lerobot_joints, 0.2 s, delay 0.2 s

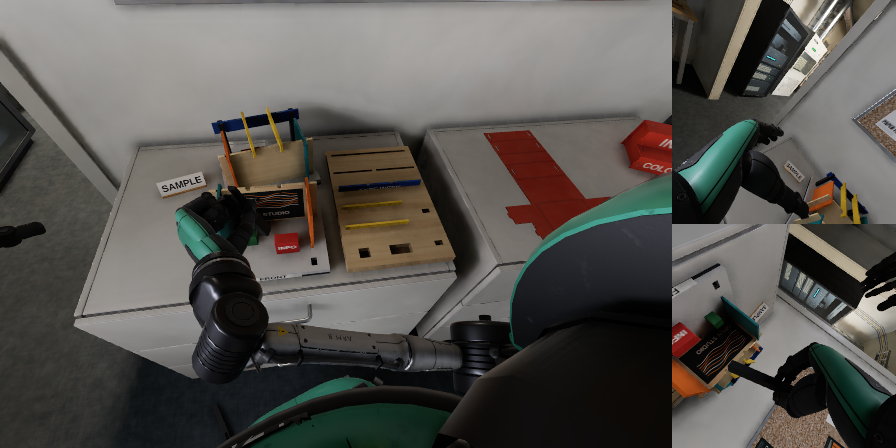R joints 12 14 -60 128 -54 -82 -36, 412 -42 971, 73 -66 -17, 63 75 -20, 7, tips 15 34 124, 24 56 125, 6 56 125, -10 43 56, -22 42 51. L joints -14 17 12 143 24 -52 83, 460 220 1026, 65 -70 -31, -71 -70 10, 96, tips 15 12 123, 21 -106 124, 4 -106 125, -13 -107 122, -28 -104 102. Torso joints 274. Base. Head -26 50. Camera 108 -34 1318, 51 -29 -81, -44 -90 4
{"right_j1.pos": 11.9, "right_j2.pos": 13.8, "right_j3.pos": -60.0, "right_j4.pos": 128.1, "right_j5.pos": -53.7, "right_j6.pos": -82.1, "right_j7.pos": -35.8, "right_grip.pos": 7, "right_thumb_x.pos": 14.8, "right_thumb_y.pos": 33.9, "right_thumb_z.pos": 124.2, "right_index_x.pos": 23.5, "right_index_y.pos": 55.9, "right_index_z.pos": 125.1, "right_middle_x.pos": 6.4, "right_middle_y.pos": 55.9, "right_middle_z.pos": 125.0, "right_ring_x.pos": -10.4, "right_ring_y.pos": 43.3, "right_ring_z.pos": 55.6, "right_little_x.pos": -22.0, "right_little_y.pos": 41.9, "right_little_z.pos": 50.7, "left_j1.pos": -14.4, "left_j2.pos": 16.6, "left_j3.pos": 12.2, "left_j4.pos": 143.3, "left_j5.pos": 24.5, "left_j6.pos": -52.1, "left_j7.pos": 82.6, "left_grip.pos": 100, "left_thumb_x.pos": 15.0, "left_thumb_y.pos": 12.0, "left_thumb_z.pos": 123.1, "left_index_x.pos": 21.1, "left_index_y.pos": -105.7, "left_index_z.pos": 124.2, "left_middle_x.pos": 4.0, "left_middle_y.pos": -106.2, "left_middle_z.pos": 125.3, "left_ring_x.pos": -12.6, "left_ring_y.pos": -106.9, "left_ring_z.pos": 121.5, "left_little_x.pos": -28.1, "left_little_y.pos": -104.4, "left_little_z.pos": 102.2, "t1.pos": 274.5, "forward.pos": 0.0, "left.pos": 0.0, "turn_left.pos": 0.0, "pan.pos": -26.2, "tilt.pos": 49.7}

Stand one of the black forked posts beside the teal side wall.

{"right_j1.pos": 15.9, "right_j2.pos": 12.6, "right_j3.pos": -63.5, "right_j4.pos": 117.0, "right_j5.pos": -45.5, "right_j6.pos": -68.7, "right_j7.pos": -36.4, "right_grip.pos": 0, "right_thumb_x.pos": 16.2, "right_thumb_y.pos": 49.6, "right_thumb_z.pos": 119.2, "right_index_x.pos": 22.0, "right_index_y.pos": 48.4, "right_index_z.pos": 122.2, "right_middle_x.pos": 5.4, "right_middle_y.pos": 48.2, "right_middle_z.pos": 121.4, "right_ring_x.pos": -10.6, "right_ring_y.pos": 43.6, "right_ring_z.pos": 55.4, "right_little_x.pos": -21.6, "right_little_y.pos": 41.9, "right_little_z.pos": 50.7, "left_j1.pos": -14.4, "left_j2.pos": 16.5, "left_j3.pos": 12.1, "left_j4.pos": 143.3, "left_j5.pos": 24.4, "left_j6.pos": -52.1, "left_j7.pos": 82.6, "left_grip.pos": 100, "left_thumb_x.pos": 15.0, "left_thumb_y.pos": 12.0, "left_thumb_z.pos": 123.1, "left_index_x.pos": 21.1, "left_index_y.pos": -105.6, "left_index_z.pos": 124.2, "left_middle_x.pos": 4.0, "left_middle_y.pos": -106.2, "left_middle_z.pos": 125.3, "left_ring_x.pos": -12.6, "left_ring_y.pos": -106.9, "left_ring_z.pos": 121.5, "left_little_x.pos": -28.1, "left_little_y.pos": -104.4, "left_little_z.pos": 102.2, "t1.pos": 274.4, "forward.pos": 0.0, "left.pos": -0.1, "turn_left.pos": 0.0, "pan.pos": -26.2, "tilt.pos": 49.7}
